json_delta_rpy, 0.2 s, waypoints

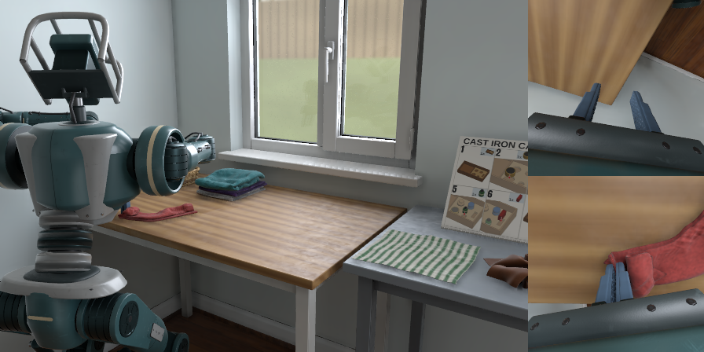R 392 83 774, 1 1 -100, -19 -98 -1, 3. L 430 254 885, 8 26 -96, -96 27 -1, 47. Base. Camera -1077 -688 1291, 95 18 -24, 18 -98 -1

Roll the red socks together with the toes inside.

{"right": {"position": {"x": -0.2, "y": -1.0, "z": -1.5}, "rotation": {"roll": -0.2, "pitch": 0.2, "yaw": 0.0}}, "left": {"position": {"x": 0.1, "y": -0.4, "z": -0.1}, "rotation": {"roll": -0.5, "pitch": 0.1, "yaw": 1.0}}, "base": {"forward": 0.1, "left": -0.1, "turn_left": 0.0}}
